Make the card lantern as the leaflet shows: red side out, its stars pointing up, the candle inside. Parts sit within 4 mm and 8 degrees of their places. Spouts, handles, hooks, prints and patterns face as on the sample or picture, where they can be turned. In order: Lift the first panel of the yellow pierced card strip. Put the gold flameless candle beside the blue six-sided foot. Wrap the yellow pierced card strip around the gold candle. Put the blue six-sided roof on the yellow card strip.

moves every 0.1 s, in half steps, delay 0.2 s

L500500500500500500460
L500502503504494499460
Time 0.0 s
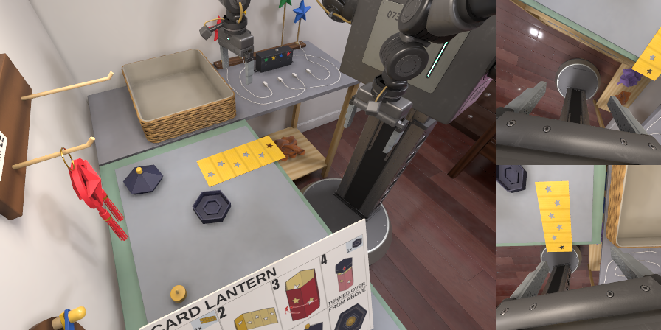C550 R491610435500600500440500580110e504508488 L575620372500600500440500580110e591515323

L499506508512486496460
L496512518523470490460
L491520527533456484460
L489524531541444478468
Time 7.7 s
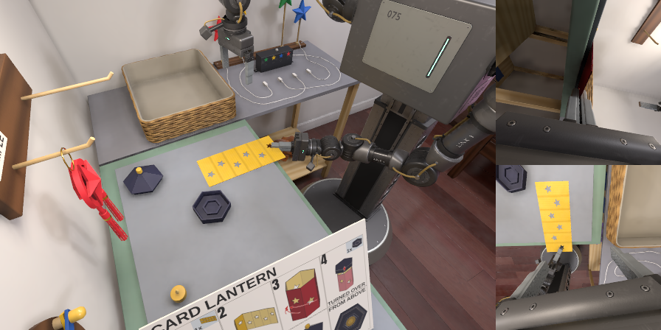C550 R491610435500600500440500580110e504508488 L521678424400500508500400500001e638663382

L497446487488514497500
L497454480478522494500
L498462468468532492500
L499470466464538490500e462484362
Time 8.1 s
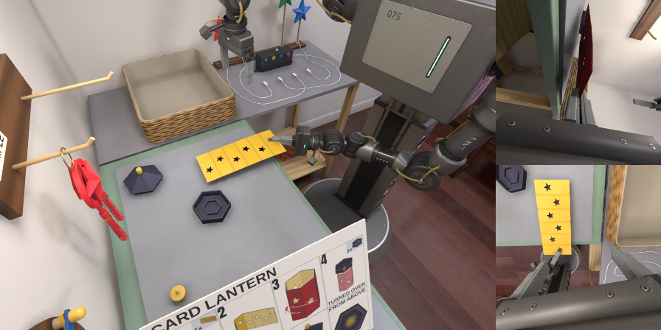C550 R491610435500600500440500580110e504508488 L521669424401502512499400504001e638664376

L500472464461540492500e452470355
L502474466458542495500
L504476466458542497500
L506476468458540502500
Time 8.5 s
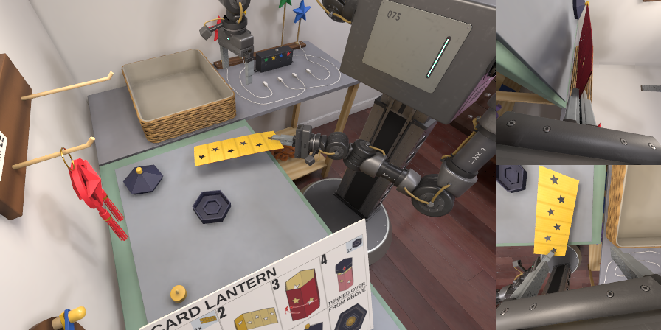C550 R491610435500600500440500580110e504508488 L520662417407514534497404529001e631661350

L508476468458540505500
L512478470458540505500
L517478467458540507500
L520480467459540512500e458414419
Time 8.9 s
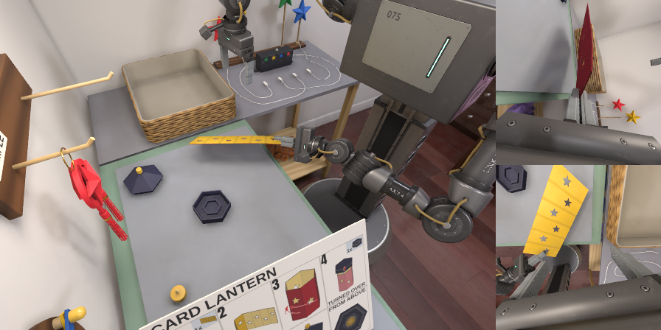C550 R491610435500600500440500580110e504508488 L522657410419527553509418556001e621649326

L526480465459540516500e465414426
L530482464461540518500e477422434
L537484459460538521500
L540484454463536524500
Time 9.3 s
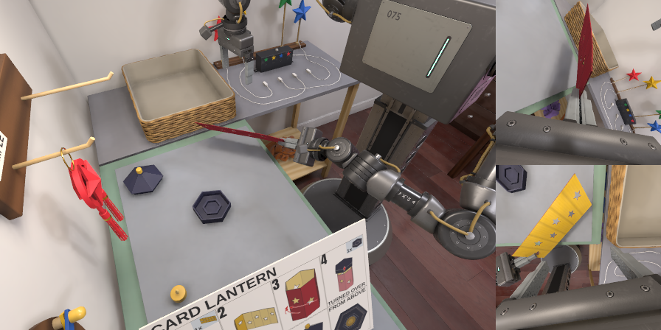C550 R491610435500600500440500580110e504508488 L525653404431537562530436571001e612632309

L548486445462536527500
L554488438464534528500
L557490430468530530500
L557494430472524529500
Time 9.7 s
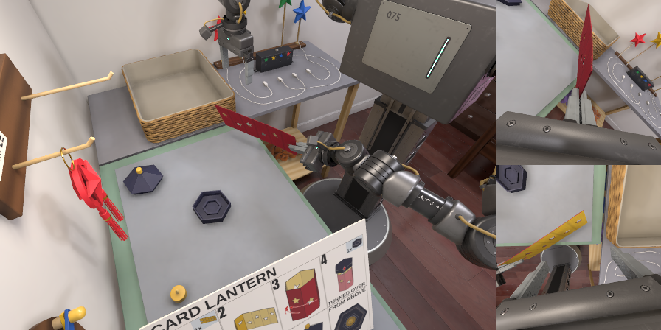C550 R491610435500600500440500580110e504508488 L533650395442546567557464574001e613619297

L547498443479518521500e562470462
L531498461487510515500e542476475
L513498480e521488489
L504500495498502501500
